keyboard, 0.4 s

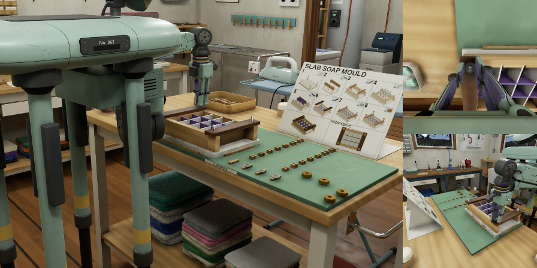R 1 392 1652, 0 100 0, 67 0 -74, 21. Base. Camera 1354, 0 31 95, 100 -1 0

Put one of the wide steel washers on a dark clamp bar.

> f5 z13
